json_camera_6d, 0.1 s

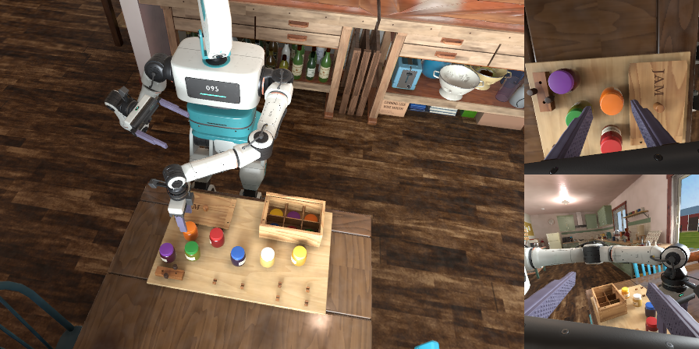R -303 -158 1324, 88 42 -22, -47 81 -34, 128. L -278 164 1390, -2 61 79, 9 -78 61, 70. Base. Camera 1325, 2 -62 -79
{"right": {"position": [-0.303, -0.158, 1.324], "rotation": [-0.034, -0.402, -0.915, -0.474, 0.813, -0.340], "gripper": 0.128}, "left": {"position": [-0.278, 0.164, 1.390], "rotation": [-0.995, -0.085, 0.043, 0.093, -0.784, 0.614], "gripper": 0.070}, "base": [0.000, 0.000, 0.000]}

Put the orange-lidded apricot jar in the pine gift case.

{"right": {"position": [-0.303, -0.158, 1.325], "rotation": [-0.034, -0.403, -0.915, -0.473, 0.813, -0.340], "gripper": 0.128}, "left": {"position": [-0.278, 0.168, 1.395], "rotation": [-0.996, -0.078, 0.034, 0.082, -0.784, 0.615], "gripper": 0.070}, "base": [0.000, 0.000, 0.000]}
